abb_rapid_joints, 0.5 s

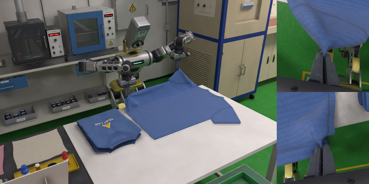R joints 121 54 -108 107 -65 96 -128, 389 -239 94, -12 0 -99, -1 -100 0, 3. L joints 143 54 -115 114 -50 100 -124, 325 227 171, -11 0 -99, 0 -100 0, 4. Torso joints 236. Base. Camera 1801 -905 854, -80 43 -43, 49 87 -3
T_ROB_R: MoveAbsJ [121.1,53.8,-107.9,107.1,-65.3,96.2,-128.2], vmax, fine, tool0;
T_ROB_R: g_MoveTo 3.1;
T_ROB_L: MoveAbsJ [142.8,54.0,-115.0,114.0,-50.1,99.7,-124.4], vmax, fine, tool0;
T_ROB_L: g_MoveTo 3.6;
Set_torso [236.4];
Set_base [0.0,0.0,0.0];

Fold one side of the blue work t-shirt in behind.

T_ROB_R: MoveAbsJ [118.6,47.2,-107.9,94.3,-62.3,100.7,-134.0], vmax, fine, tool0;
T_ROB_R: g_MoveTo 1.5;
T_ROB_L: MoveAbsJ [137.1,42.6,-116.1,91.8,-48.6,105.5,-135.2], vmax, fine, tool0;
T_ROB_L: g_MoveTo 3.2;
